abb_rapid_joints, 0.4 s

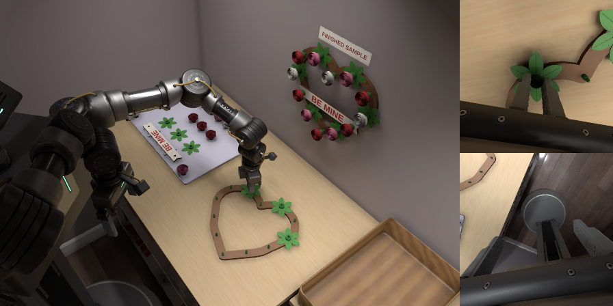R joints 135 0 -87 116 -69 41 -145, 316 21 418, 0 0 -100, 0 -100 0, 110. L joints 85 46 -114 72 -63 5 142, 555 457 33, 0 0 -100, 41 -91 0, 18. Torso joints 774. Base. Camera 700 -454 1190, -16 67 -72, 98 22 -2
T_ROB_R: MoveAbsJ [134.9,0.2,-86.5,116.2,-69.0,40.8,-144.6], vmax, fine, tool0;
T_ROB_R: g_MoveTo 110.0;
T_ROB_L: MoveAbsJ [85.0,45.8,-114.0,71.8,-62.8,5.0,142.3], vmax, fine, tool0;
T_ROB_L: g_MoveTo 18.3;
Set_torso [774.5];
Set_base [0.0,0.0,0.0];

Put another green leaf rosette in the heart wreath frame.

T_ROB_L: MoveAbsJ [83.8,45.4,-114.0,70.8,-61.9,4.9,141.9], vmax, fine, tool0;
T_ROB_L: g_MoveTo 32.3;
